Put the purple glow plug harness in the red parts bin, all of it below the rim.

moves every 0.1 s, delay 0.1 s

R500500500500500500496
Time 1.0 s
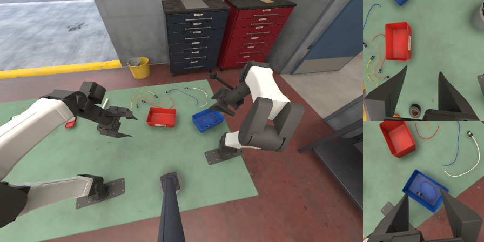C556 R537622358460591513531500595075 L446623325534592521481529406075

R500501499500498498500
R499503497499495495494
R500505495498491490500
R499507494497487486494
R500507494497485484500
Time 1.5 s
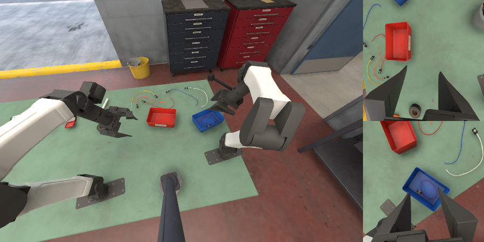C556 R537624356465593509525500597059 L446623325534592521481529406075

R500507494496484483494
R500508493496484483500
R499508493496483482494
R499508493496483482500
R500507494496483483494
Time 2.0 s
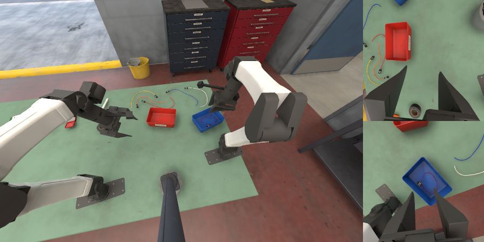C556 R536628353491600497500503600047 L446623325534592521481529406075

R500507494496484483500
R500507494497484482494
R499507494498484483500
R499507495500484484496
R499510495500485484500
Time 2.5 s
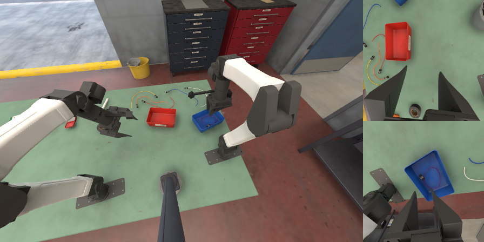C556 R536631350514599493480510597031 L446623325534592521481529406075

R500514495499485484500
R500520493496487484500
R501526492493489485497
R500526493494491487500
R500523495496493490500
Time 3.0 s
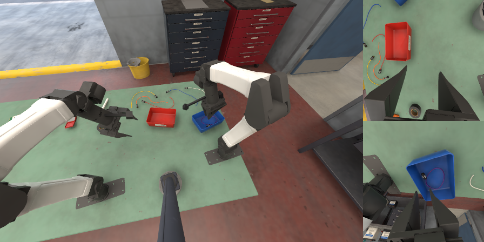C556 R536639348537593494463521591028 L446623325534592521481529406075

R500517497
R501510499499498496500
hold
R501504500
R501503500500500499497
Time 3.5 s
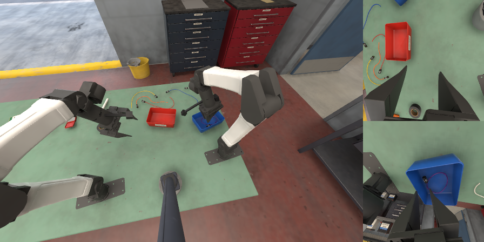C556 R536643347542591493461524589028 L446623325534592521481529406075

R502510499500502498500
R505519498501505497500
R507527496501506497500
R506528496501506497500
R505526497501505498500
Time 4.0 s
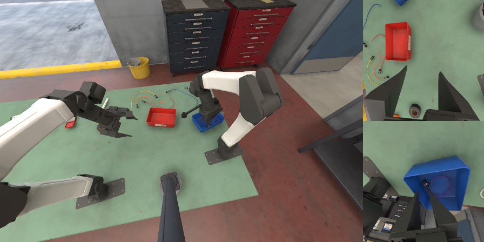C556 R537649346543590492466525591025 L446623325534592521481529406075

R504524499501504498497
R504521499500502498497
R504518499
R504514499500501499500
hold
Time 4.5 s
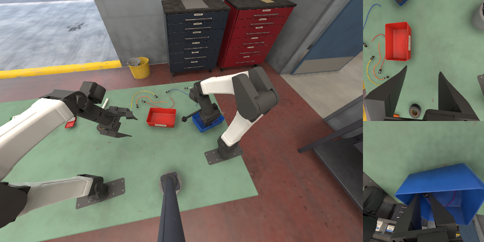C556 R537657345544590491469525592022 L446623325534592521481529406075

hold
hold
hold
R503506500500501499478
hold
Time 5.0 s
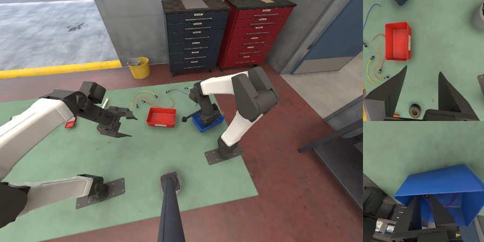C556 R538657345544589491469525592011 L446623325534592521481529406075

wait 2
R502503500500500499500
R502492502501497499500
R501478505502494499500
R501460509504489500500
R499448513507484501500
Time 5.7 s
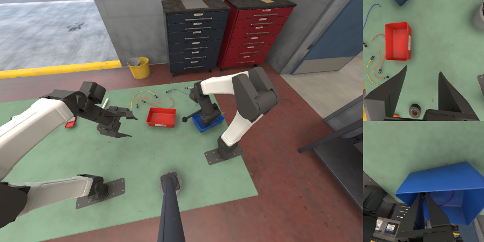C556 R538654345545589492466525591010 L446623325534592521481529406075

R499447511508480501500
R501453506507479500500
R503461503506478500500
R504466501507478500500
R503468501507478500500
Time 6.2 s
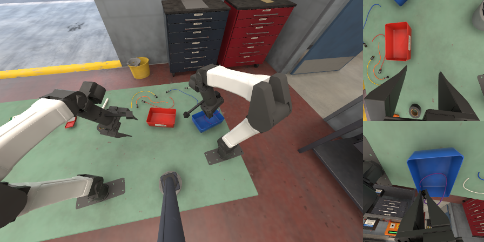C556 R538635349543589512442517580010 L446623325534592521481529406075

R502468501508478500500
R502468501508478500500
R502468500508478500500
R502468500507478500500
R502468500507478500500
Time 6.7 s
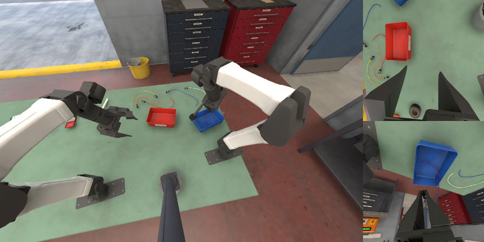C556 R539624349536588532422510562011 L446623325534592521481529406075

R502468500507478500500
R503468499507478500500
R503468499507478500500
R502468499507478500500
R500469499507479501500
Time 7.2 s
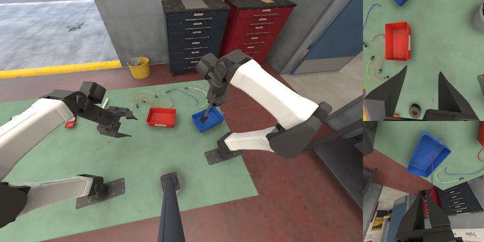C556 R540611349522584551405505532011 L446623325534592521481529406075

R499471499507481502500
R498474499506483502500
R498478499505486502500
R498483500504489502500
R498487501503493502500
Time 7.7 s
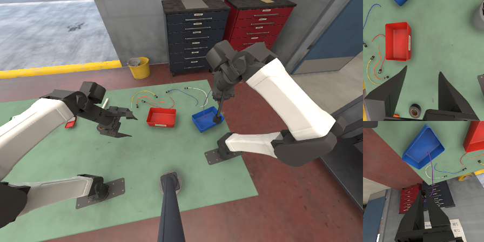C556 R540601348508580560400504508011 L446623325534592521481529406075

R499491501
hold
R499495501502499501500
hold
hold
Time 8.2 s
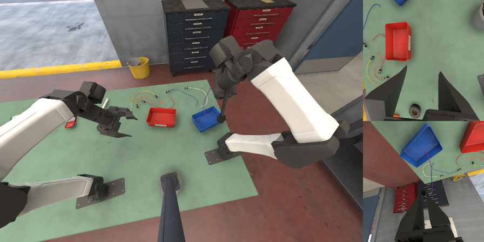C556 R540599348505579561400504504011 L446623325534592521481529406075

hold
hold
hold
hold
hold
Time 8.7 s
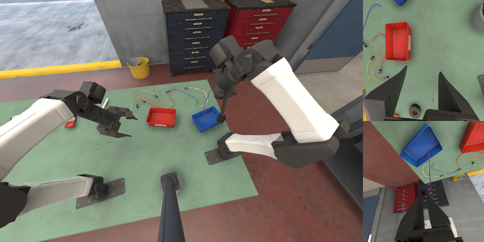C556 R540599348505579561400504503011 L446623325534592521481529406075

hold
hold
hold
hold
hold
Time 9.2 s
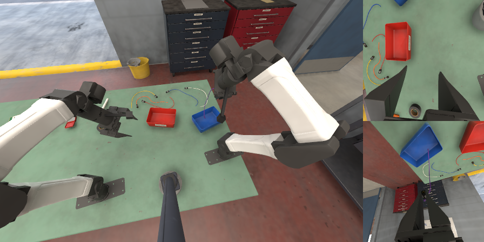C556 R540599348505579561400504503011 L446623325534592521481529406075

hold
R495496503502496501500
R490496504501492501500
R484497505501488501500
R479497506500485501500
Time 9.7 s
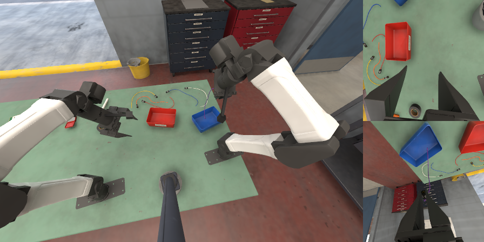C556 R538599349502579561400504499011 L446623325534592521481529406075

R476498507500481501500
R473498507500479501500
R471499508500478501500
R470499508500477501500
R470498508500476501500
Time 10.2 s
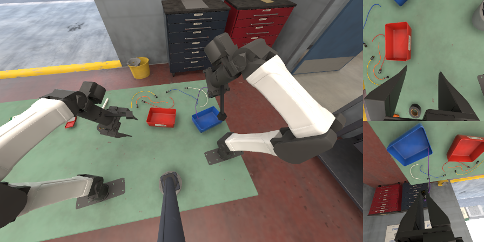C556 R529600351486580558404503472011 L446623325534592521481529406075

R469498508500476501500
R469498507500477501500
R469499507500477501500
R469499507500477501500
R469499508500476501500
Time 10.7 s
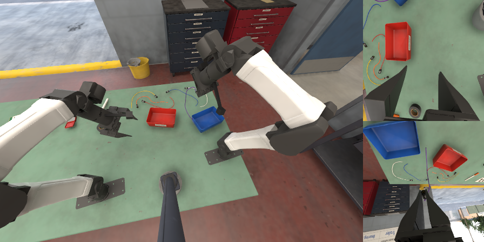C556 R517601353468581549419503442011 L446623325534592521481529406075

R469498507500476501500
R469498507500476501500
R469498507500477501500
R469498508500477502500
R470498507500476502500
